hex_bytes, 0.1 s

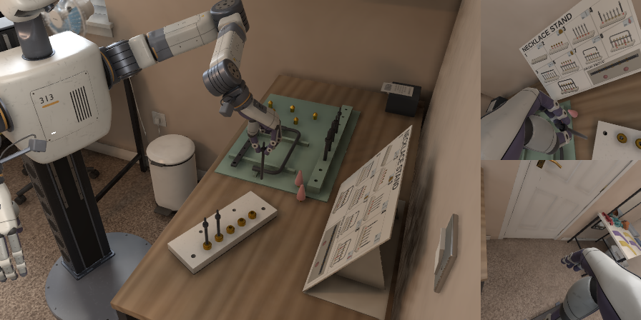R -436 655 547, -1 100 0, 39 0 -92, 96, tips 15 -12 123, 21 106 124, 4 106 125, -13 107 122, -28 104 102. L 57 679 901, 0 100 0, -100 0 7, 8, tips 15 -34 125, 24 -56 126, 7 -57 126, -10 -41 61, -22 -40 55. Base. Camera 897, 0 62 78, 100 1 0

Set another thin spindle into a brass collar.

8008008008008008000008008008008008008008008008008008008008008008008FE8A28447FA8087F5FFF800800800800800800800800800800800800800800800800800800
